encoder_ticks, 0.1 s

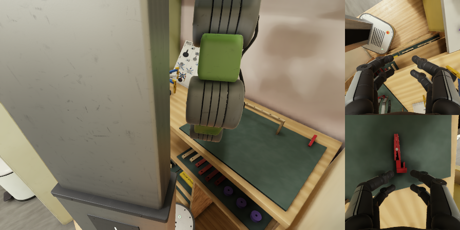R joints -1 -34 57 85 127 138 3, 387 -192 42, 0 0 -100, -58 81 0, 34, tips 18 -26 146, 18 25 147, -18 25 146, -18 -25 146. L joints -3 -60 87 91 114 158 -40, 337 171 157, 2 -5 -100, 91 41 0, 39, tips 18 27 147, 18 -27 146, -18 -27 147, -18 27 146. Torso joints 748. Base. Camera -315 -180 558, 79 17 -60, 21 -98 0
2036,1662,2698,3012,3496,3621,2078,34,18,-26,146,18,25,147,-18,25,146,-18,-25,146,2011,1371,3038,3080,3345,3850,1590,39,18,27,147,18,-27,146,-18,-27,147,-18,27,146,748,0,0,2048

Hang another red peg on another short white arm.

2039,1672,2657,3026,3528,3577,2111,35,18,-25,146,18,25,147,-18,26,146,-18,-25,146,2011,1371,3038,3080,3345,3850,1590,39,18,28,146,18,-27,146,-18,-27,147,-18,27,146,748,0,0,2048
